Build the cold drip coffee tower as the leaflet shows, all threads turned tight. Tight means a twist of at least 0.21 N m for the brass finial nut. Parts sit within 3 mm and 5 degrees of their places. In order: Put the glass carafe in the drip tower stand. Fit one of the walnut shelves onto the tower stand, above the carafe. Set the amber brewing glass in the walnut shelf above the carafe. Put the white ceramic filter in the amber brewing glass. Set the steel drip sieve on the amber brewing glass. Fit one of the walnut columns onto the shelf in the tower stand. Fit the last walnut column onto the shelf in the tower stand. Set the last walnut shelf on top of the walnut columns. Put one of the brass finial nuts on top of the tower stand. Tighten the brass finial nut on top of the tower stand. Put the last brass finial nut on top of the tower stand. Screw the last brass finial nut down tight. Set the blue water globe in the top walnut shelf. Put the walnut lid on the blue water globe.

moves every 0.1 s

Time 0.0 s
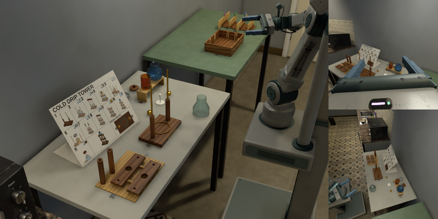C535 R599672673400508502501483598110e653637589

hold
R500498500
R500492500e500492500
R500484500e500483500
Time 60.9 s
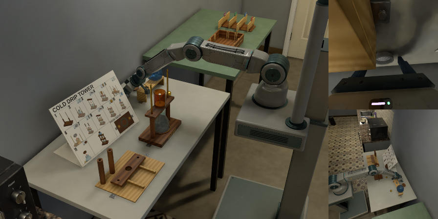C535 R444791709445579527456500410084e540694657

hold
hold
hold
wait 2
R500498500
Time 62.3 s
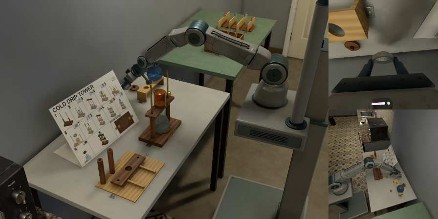C535 R449767699446579529453500412058e542670648

R514456467500504499500
R515457466500504500500
R515456467500504500500
R515457467500504499500e514467453
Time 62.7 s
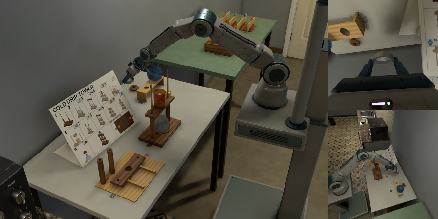C535 R455749685448579532448500415058e546652632

R515457466500504499500
R515460464500503499500
R516463462
R516468459500499500500
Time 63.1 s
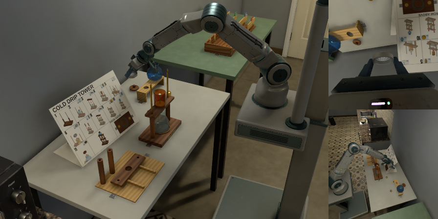C535 R461732669449579534445501416058e554640614

R517472455500497500500
R518477452500495500500
R520481451500493499500
R523486453500493500500
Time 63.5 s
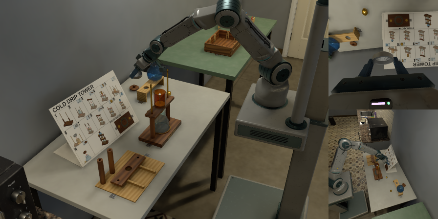C535 R469723649447579530452501412058e566630602

R526491456500493500500
R532497462500493500500
R536503467500494500500
R540509475500494500500
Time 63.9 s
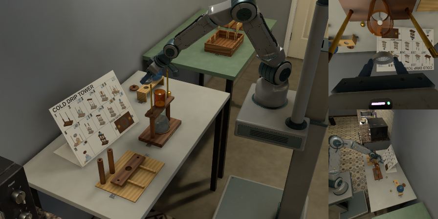C535 R483723633444579525460500408058e580622596

R539513480500495500500
R533512486500496500500
R524510490500497500500
R515508494
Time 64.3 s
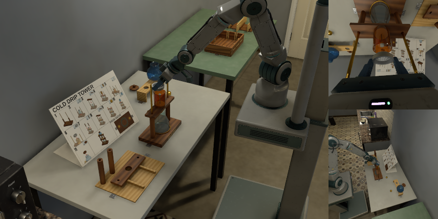C535 R495727627442579521466500406058e588618597

R507506497
R502504499
R501503500
R500502500
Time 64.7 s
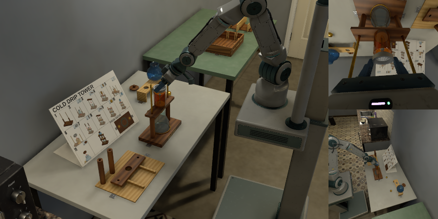C535 R496729627442579521466500406058e588617597

R500502500
hold
hold
hold
R500501500
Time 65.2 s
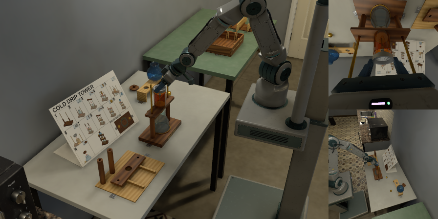C535 R496729627442579521466500406058e587618597

R500502500
R500504501
R500505501
R500506500
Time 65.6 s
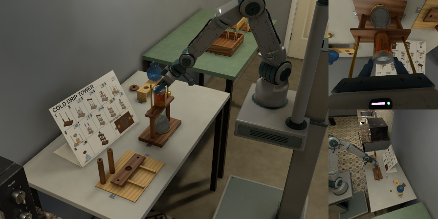C535 R496731627442579521466500406058e586618598

R500505500
hold
R500502500
R500503500
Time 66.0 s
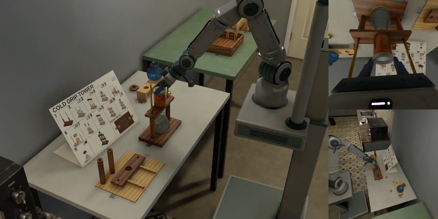C535 R496733627442579521466500406058e585619598

R500503500
R500500500
R501500500
hold
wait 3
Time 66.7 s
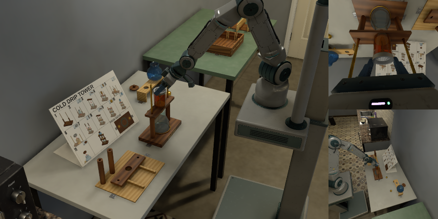C535 R496733627442579521466500406058e585619598

R500500500500500500518
hold
hold
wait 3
R501498500
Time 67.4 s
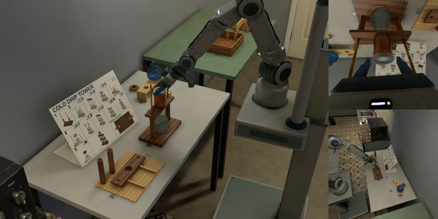C535 R496733627442579521466500406076e585619598

R503496499
R507491498
R511486496
R514482492500499500500
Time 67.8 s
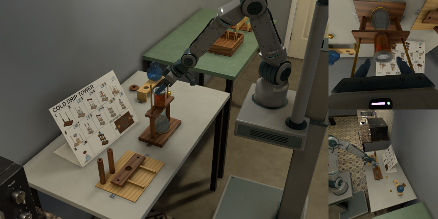C535 R499729626442579521466500406076e589617597

R515482486
R512488478500497499500
R507496469500495498500
R500507461500493498500
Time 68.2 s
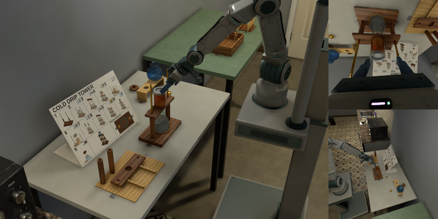C535 R504724617442579519470500405076e598615592

R495516454499491498497
R490522450499490498500
R485524451499488498497
R479525453500487499500
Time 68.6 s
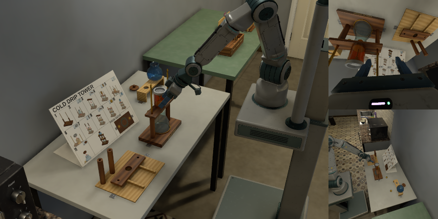C535 R500732597443581510484501401070e592619586

R474525456500487500495
R469525457499486500500
R466525459499485500495
R464525461499485501500
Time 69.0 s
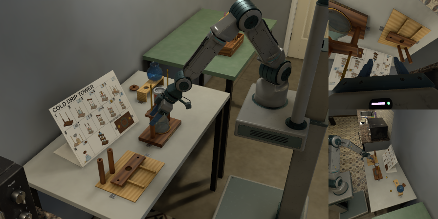C535 R487743579442582498503500400060e578627585

R464526461499485501494
R465526461499485502500
R464526463499486502497
R464527467499489503500
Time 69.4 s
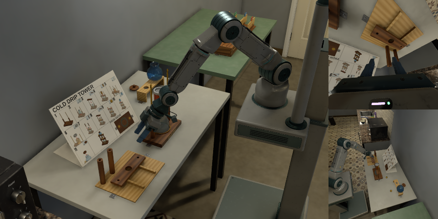C535 R472755563443581486524500403051e562640586

R465528474499493504500
R468528483499497506500
R471526490498501507500
R477522497498503506500
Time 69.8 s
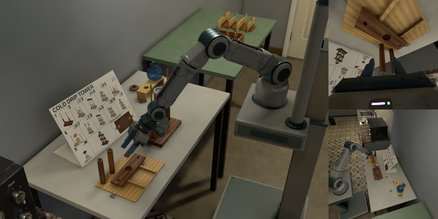C535 R459767555438576482529500404051e551656584

R484516500499503504500
R490509501499502503500
R495505500
R497502501
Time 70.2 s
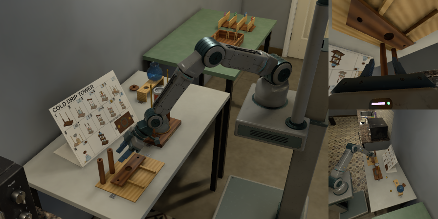C535 R454772554434573482526500403051e549662582

R499501501
hold
hold
R499502500
R496504499
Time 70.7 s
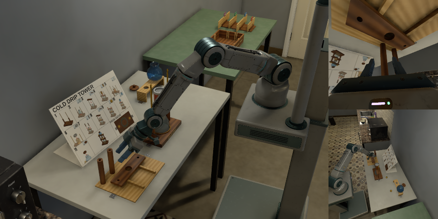C535 R454772555434573482526500403051e548663582

R492509498
R488513497
R485516497
R484517496
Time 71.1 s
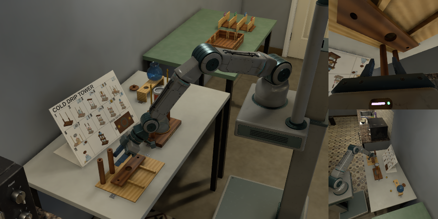C535 R449777553434573482526500403051e546670581

R486515496
R489512497
R493508498
hold
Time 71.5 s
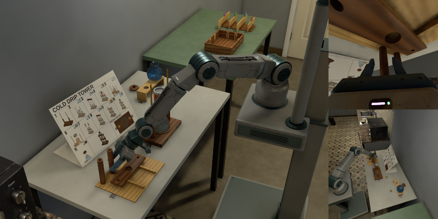C535 R444783552435574482526500403051e543678580

R499501500
hold
hold
R500499500500500500464
hold
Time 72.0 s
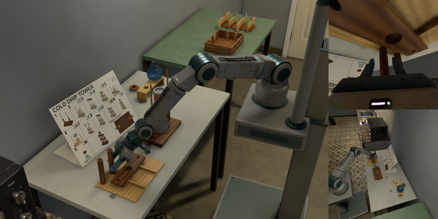C535 R444783552434573482526500403051e543678580

hold
R500500500
hold
hold
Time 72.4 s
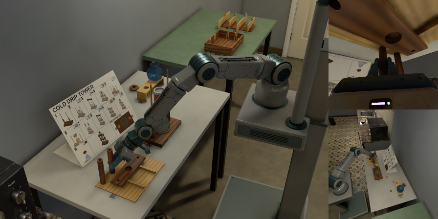C535 R444783552434573482526500404023e543678580

hold
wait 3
R500498500
R500494500
R500486500
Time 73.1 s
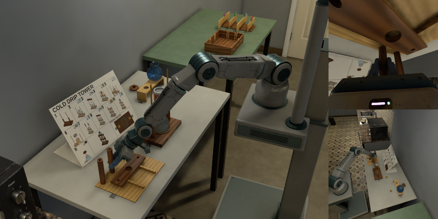C535 R444781552434573482526500403023e543677580

R501478500
R501469501500501500500
R501462502
R504458506500503500500
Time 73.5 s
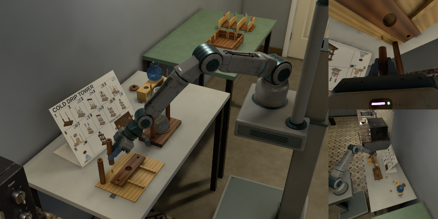C535 R444768553434573483525500403023e546668580

R507457513500505500500
R511456520500508500500
R515456526500511500500
R519457531501513500500
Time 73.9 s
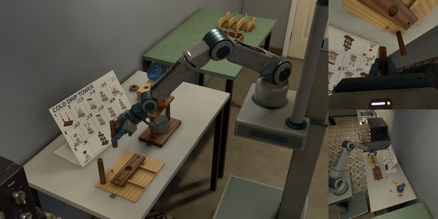C535 R449750561432573491512500401023e555653579

R521457534501514499500
R521458536500515499500
R521459539500514500500
R521463541501513500500
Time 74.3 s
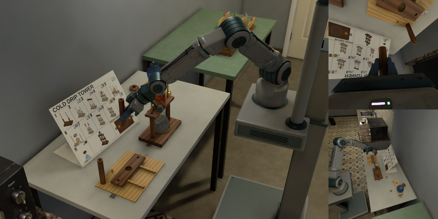C535 R458732577432573505493500400023e569640575

R520465543501511500500
R519470545500509500500
R519473549500506500500
R519476551501505500500
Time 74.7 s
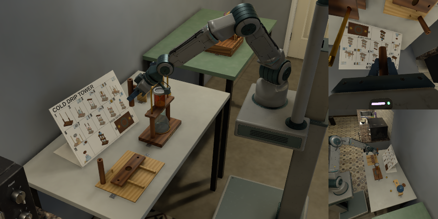C535 R467720596433573513481500402023e579629580

R519477551501504499500
R520478550500505499500
R522479550500506500500
R527481548500508500500
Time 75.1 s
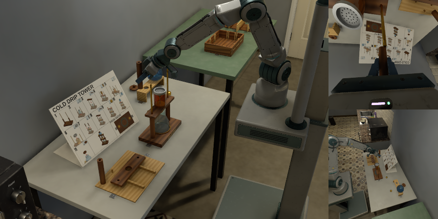C535 R476711617435573518474501404023e586620591

R532483544500510500500
R537484541500513500500
R540486540501515500500
R541487537501516500500
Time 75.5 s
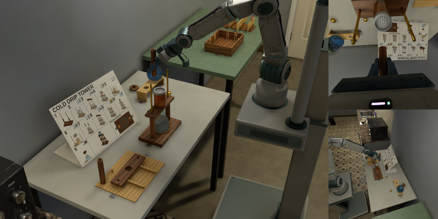C535 R492704634439573530456500410023e597615592

R539488533501515500500
R532491527500512500500
R524494520500509500500
R514498513501506500500
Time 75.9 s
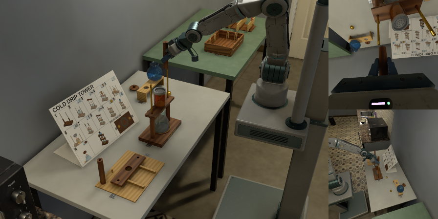C535 R504701644444573539443500418023e606614588

R507500506501503500500
R503502502
R501503501500501500500
R500503501
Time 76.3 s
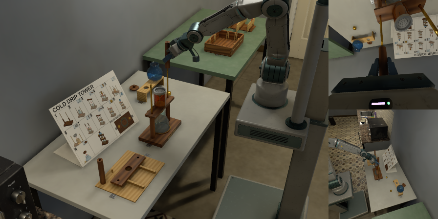C535 R506702645445573541441501419023e606615586

hold
hold
R500500500
hold
hold
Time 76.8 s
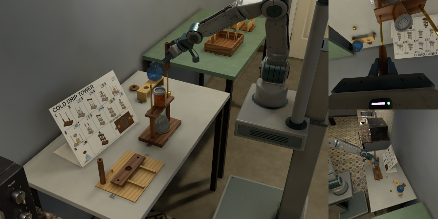C535 R506702645445573541441501419023e606615586

hold
hold
R500502500
R500504499
R501505500
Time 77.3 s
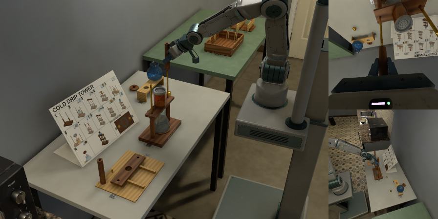C535 R506703645445573541441501419023e605615586

R501505500
R500505501
R500506500
R500506500
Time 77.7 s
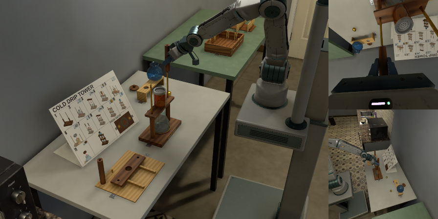C535 R506705645445573541441501419023e604615586

R501506500
R500506500
R500506500
R500505500
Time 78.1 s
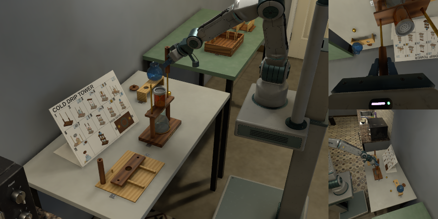C535 R506708645445573541441501419023e602616586

R500503500
hold
hold
R500503500
R500509500
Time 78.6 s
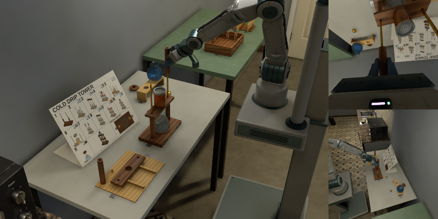C535 R506709645445573541441501419023e601616586

R500519501
R500528501
R501535500
R501539500
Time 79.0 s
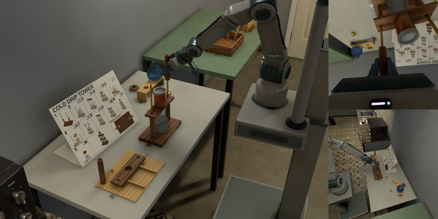C535 R506720645445573541441501419023e594618587

R501540500
R500540500
R500536500
R501531500
